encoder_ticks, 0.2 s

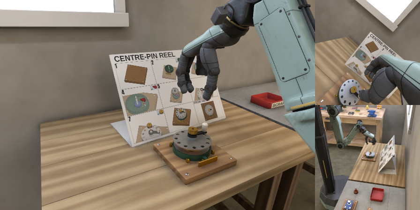R joints 20 -1 146 3 -108 -2, 446 -102 203, 0 0 -100, 96 -28 0, 50, tips 19 21 148, 31 91 150, 8 90 150, -13 48 80. Torso joints 648. Base. Camera 198 364 365, 58 -72 -37, -77 -63 1
2274,2036,3710,2077,818,2023,50,19,21,148,31,91,150,8,90,150,-13,48,80,648,0,0,2048

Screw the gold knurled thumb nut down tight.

done
